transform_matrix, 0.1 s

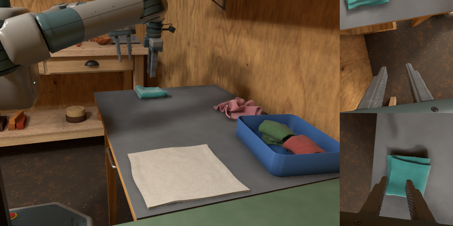R 582 235 905, -1 18 -98, 3 -98 -18, 40. L 494 445 932, 10 0 -99, -99 -4 -10, 40. Base. Camera 275 -1039 1203, 28 89 -35, 96 -29 3
right matrix: 0.999 0.032 -0.009 0.582 0.033 -0.984 0.175 0.235 -0.003 -0.176 -0.984 0.905; gripper: 0.040
left matrix: 0.041 -0.994 0.101 0.494 -0.999 -0.040 0.003 0.445 0.001 -0.102 -0.995 0.932; gripper: 0.040
base: 0.000 0.000 0.000

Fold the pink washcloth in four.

right matrix: 0.996 0.086 -0.001 0.589 0.085 -0.982 0.169 0.217 0.014 -0.168 -0.986 0.908
left matrix: 0.032 -0.994 0.106 0.505 -0.999 -0.031 0.008 0.430 -0.004 -0.107 -0.994 0.933
base: 0.000 0.000 -0.001
